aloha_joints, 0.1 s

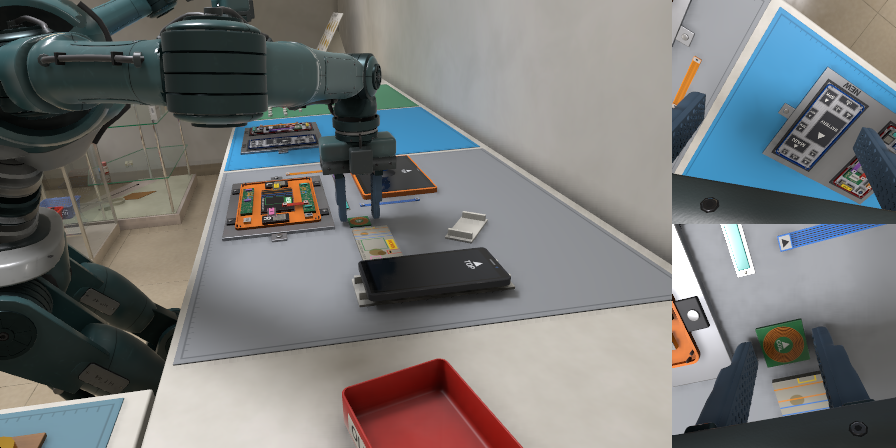R joints 94 64 -102 105 -90 81 -29, 441 -318 872, 0 1 -100, 94 -35 -1, 42. L joints 110 34 -84 104 -69 102 -106, 402 111 1078, 0 0 -100, 0 100 0, 110. Torso joints 346. Base. Camera 98 -934 1179, 40 82 -42, 89 -46 -6
[1.919, 0.592, -1.460, 1.821, -1.208, 1.786, -1.855, 1.00, 1.636, 1.112, -1.784, 1.827, -1.574, 1.412, -0.500, 0.38, 0.346, 0.000, 0.000, 0.000]

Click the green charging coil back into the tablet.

[1.919, 0.592, -1.460, 1.821, -1.208, 1.786, -1.855, 1.00, 1.626, 1.111, -1.787, 1.824, -1.581, 1.401, -0.500, 0.38, 0.346, 0.000, 0.000, 0.000]
